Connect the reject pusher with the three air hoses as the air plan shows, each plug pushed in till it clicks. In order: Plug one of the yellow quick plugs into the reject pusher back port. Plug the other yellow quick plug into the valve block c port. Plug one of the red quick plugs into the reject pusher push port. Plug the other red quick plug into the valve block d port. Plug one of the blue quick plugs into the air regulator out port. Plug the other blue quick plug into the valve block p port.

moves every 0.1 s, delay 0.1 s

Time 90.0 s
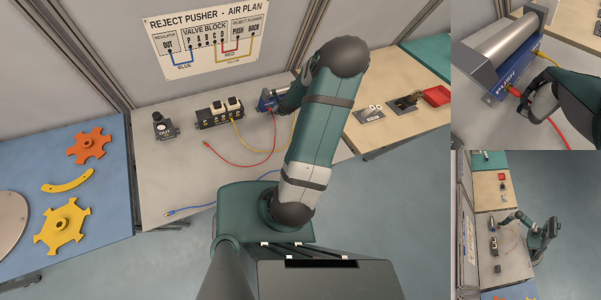C564 R563686399452583527583535543000t518536608i519551608m507545563e555557327 E500564

Rt501517490i503485490
Rt501517489i503485489
Rt501513492i502490493m500499503
Rt500504496i500501497m499498507
Rt499497498i499509499m499499507
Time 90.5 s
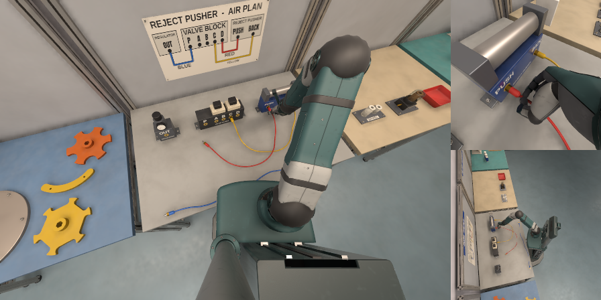C564 R563686399452583527583534543000t518536608i519551608m507545563e555557327 E500564

Rt499496499i499510500m500499508
Rt499495500i499508501m500499504
R500500500t499498500i499503500m500499503
Rm500501502
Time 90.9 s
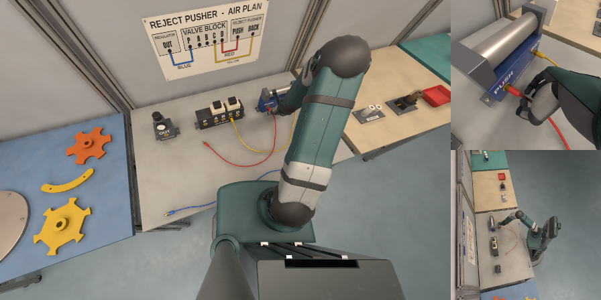C564 R563686399452583527583535543005t518533606i518562608m506543572e555557327 E500564

R501499499t500496501i500504500
R504490496500501500500
R507480490500502500500t500496500
R503470480501502500500
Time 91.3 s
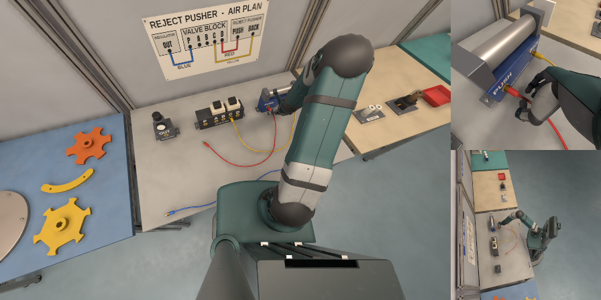C564 R564683397452583527584535542011t517529607i518566608m506544574e555556325 E500564

R494466472502499499500t500497500i499502500
R475471472504494498500t500498500
R459482477506490497500
R458491484505490498500
